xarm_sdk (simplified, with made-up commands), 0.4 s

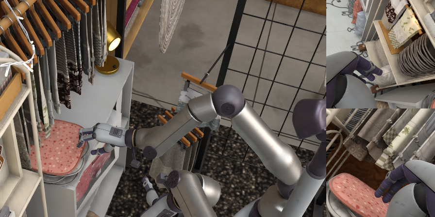R 641 72 98, 55 27 -79, 71 35 61, 41, tips 17 23 137, 25 80 138, 5 80 138, -11 30 88. L 336 209 256, 77 -30 -56, 11 -81 58, 106, tips 17 12 136, 28 -115 137, 6 -116 138, -18 -116 134. Camera -78 858 1547, 33 -57 -75, -80 -60 10
right.set_servo_cartesian([640.8, 72.5, 97.6, 142.1, -0.1, 116.2])
right.set_gripper_position(328)
right.move_thumb(16.8, 22.5, 136.8)
right.move_index(25.1, 79.9, 138.2)
right.move_middle(5.5, 79.7, 137.6)
right.move_ring(-10.9, 30.5, 87.8)
left.set_servo_cartesian([336.3, 209.4, 256.1, 134.3, -36.2, 38.9])
left.set_gripper_position(850)
left.move_thumb(16.5, 12.1, 135.8)
left.move_index(28.4, -114.9, 137.3)
left.move_middle(5.5, -115.6, 137.8)
left.move_ring(-17.6, -116.1, 133.8)

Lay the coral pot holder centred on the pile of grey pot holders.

right.set_servo_cartesian([594.3, 51.0, 116.1, 142.2, -0.1, 116.2])
right.set_gripper_position(557)
right.move_thumb(16.8, 6.3, 136.8)
right.move_index(26.7, 96.4, 138.2)
right.move_middle(5.5, 97.2, 137.6)
right.move_ring(-10.9, 30.7, 87.5)
left.set_servo_cartesian([336.2, 209.5, 256.1, 134.3, -36.2, 38.9])
